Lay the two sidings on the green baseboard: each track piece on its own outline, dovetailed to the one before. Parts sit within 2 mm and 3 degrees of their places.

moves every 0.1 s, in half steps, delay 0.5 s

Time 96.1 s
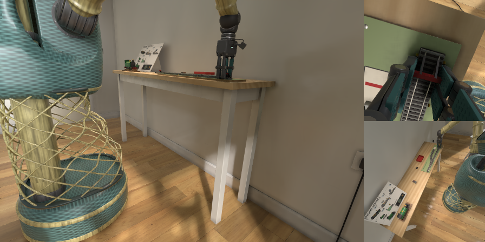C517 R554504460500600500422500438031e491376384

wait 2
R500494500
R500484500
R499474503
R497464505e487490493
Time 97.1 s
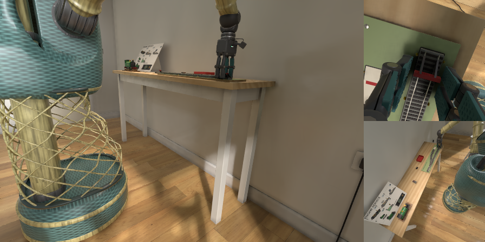C517 R553503460500600501422500438044e491376384

R445498591500478500500e517484553
R441498600500474500500e520486563
R439498605500474500500e520486569
R437498606500474500500e519486574
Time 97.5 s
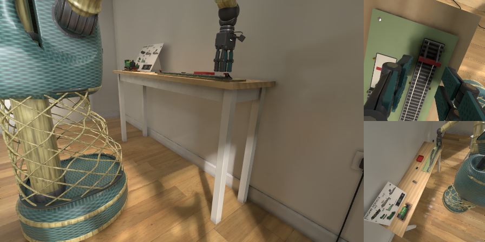C517 R551495465500600501425501434044e489372386

R437500606503474501500e518488576
R439500605503474501500e516490579
R439500605501472502500e516492583
R439500607501472502500e514494586
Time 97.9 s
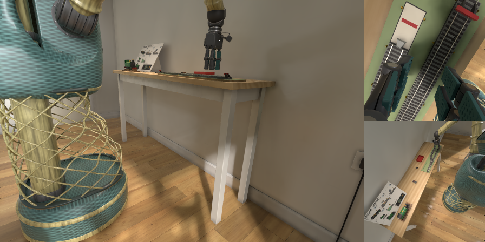C517 R539494485501600500437500422044e492368400

R439500607503474501500e512496586
R439498605502474499500e508498586
R439498605502472499500e507500588
R439500605503474501500e503504589
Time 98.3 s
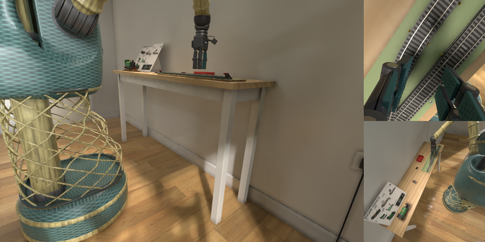C517 R525494508500600500454500411044e495365419

R439500605503474501500e501506590
R439500605503474501500e499510590
R439498607503474501500e497512591
R439498607502472499500e493514592
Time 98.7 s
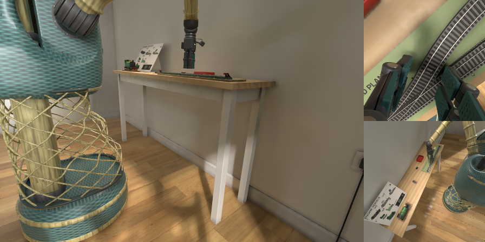C517 R513494528501600499471499404044e497364434

R439500607502472499500e491518591
R439500605501474502500e489522592
R439500605501474502500e486522590
R439500607502474499500e482524590
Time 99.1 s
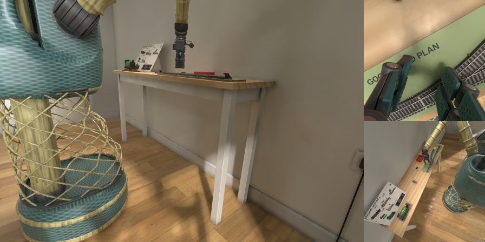C517 R499494551500600500491500400044e497365455

R439500605502474499500e479528588
R439500605503474501500e477532587
R442500602503474501500e476534583
R442500602502474499500e472536584
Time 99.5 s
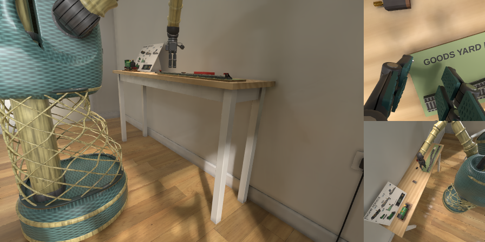C517 R485494574500600499512499401044e494368476

R447498592502476499500e471534576
R454500580502480499500e474530563
R467500556502486499500
R482500535502492499500
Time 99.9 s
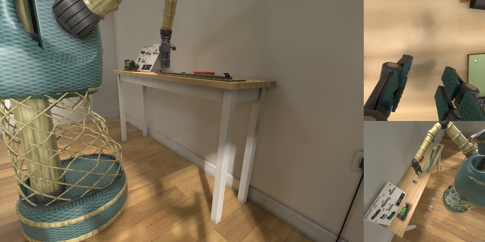C517 R471494597500600499531500405044e489374496

R491500518500496500500
hold
hold
R499498498503500501500
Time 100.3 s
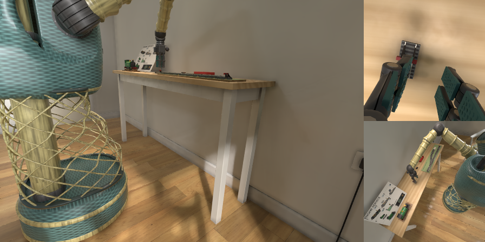C517 R459494617500600500548500412044e483382513

hold
hold
hold
hold
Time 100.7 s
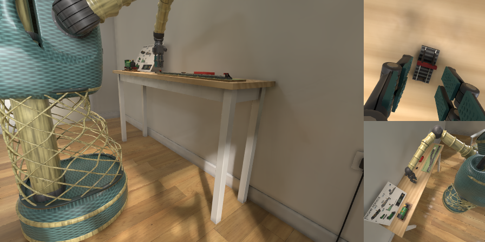C517 R457494622500600499552499414044e480384518

R499500498
hold
hold
R500500500
hold
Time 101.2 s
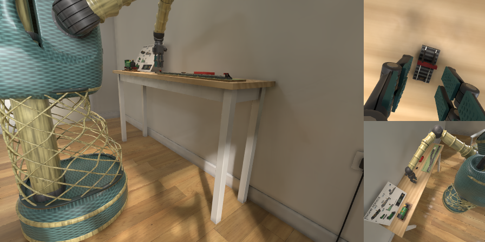C517 R456494622500600500552501414044e481384517

R500502500
R500514500
R498526501
R498536501e504518511
R500540500e505520511
R501536497e504516511
R499528498e504514507
R498514501
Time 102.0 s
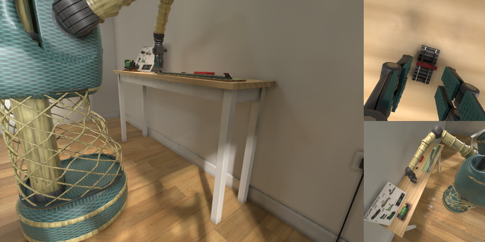C517 R456496622499600500552500414044e481384517

hold
hold
R500500500499500498460
R500500500499500498460
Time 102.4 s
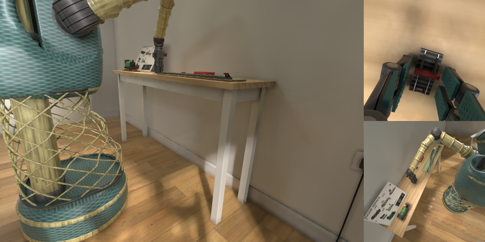C517 R456505622500600500552500414044e482388520

R500500500500500500460
R500500500500500500469
hold
hold
